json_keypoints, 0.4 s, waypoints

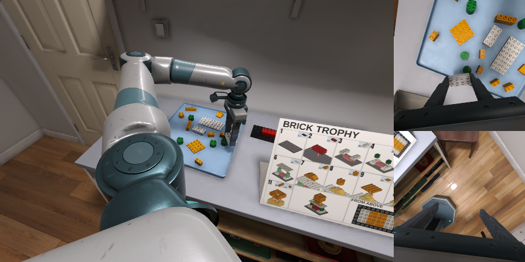R 441 -279 246, 0 0 -100, 0 -100 0, 128. L 426 534 73, -1 0 -100, 24 97 -1, 62. Base. Head 68 41. Camera 86 79 591, 28 70 -66, 93 -38 0
{"right": {"points": [441.7, -279.1, 366.1, 441.4, -205.1, 246.0, 441.4, -353.1, 246.1]}, "left": {"points": [426.5, 534.6, 193.2, 435.5, 574.0, 72.9, 415.6, 494.0, 73.5]}, "base": [0.0, 0.0, 0.000], "head": [1.182, 0.717]}

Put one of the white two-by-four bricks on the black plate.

{"right": {"points": [441.1, -279.3, 366.2, 441.0, -205.3, 246.3, 440.9, -353.3, 246.2]}, "left": {"points": [602.1, 574.6, 193.2, 625.4, 602.6, 73.3, 579.5, 546.5, 73.2]}, "base": [-0.2, 0.0, 0.000]}
